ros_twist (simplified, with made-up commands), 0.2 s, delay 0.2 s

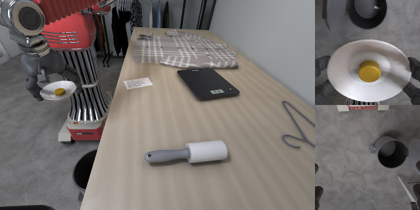R 505 34 967, 0 0 -100, 0 100 0, 126, tips 18 -74 147, 18 74 147, -18 74 147, -18 -74 147. L 640 221 867, -23 -9 -97, 38 -93 0, 97, tips 19 58 147, 18 -55 147, -18 -54 147, -18 57 146. Camera 1062 513 1159, -76 7 -64, 5 100 5

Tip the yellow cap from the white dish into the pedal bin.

right_twist: {linear: {x: 0.000, y: 0.000, z: 0.000}, angular: {x: 0.00, y: 0.00, z: 0.00}}
right_gripper: {position: 0.126}
right_thumb: {thumb_x: 0.000, thumb_y: 0.000, thumb_z: 0.000}
right_index: {index_x: 0.000, index_y: 0.000, index_z: 0.000}
right_middle: {middle_x: 0.000, middle_y: 0.000, middle_z: 0.000}
right_ring: {ring_x: 0.000, ring_y: 0.000, ring_z: 0.000}
left_twist: {linear: {x: 0.034, y: -0.024, z: -0.232}, angular: {x: 0.14, y: -0.26, z: 0.24}}
left_gripper: {position: 0.082}
left_thumb: {thumb_x: 0.000, thumb_y: 0.000, thumb_z: 0.000}
left_index: {index_x: 0.000, index_y: 0.000, index_z: 0.000}
left_middle: {middle_x: 0.000, middle_y: 0.000, middle_z: 0.000}
left_ring: {ring_x: 0.000, ring_y: 0.000, ring_z: 0.000}
